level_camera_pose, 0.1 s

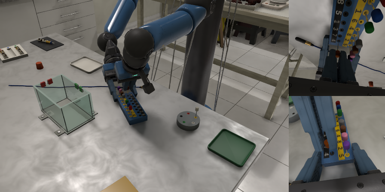R -68 479 661, 32 53 -78, -92 0 -38, 60. L -57 435 657, -19 86 47, -93 0 -38, 9. Camera 1321, 0 59 81, 100 0 0
R483620415532553422408500462060 L486609414481586547407500462009

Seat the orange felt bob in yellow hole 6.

R483620415532553422408500462050 L486607414481587546407500462000
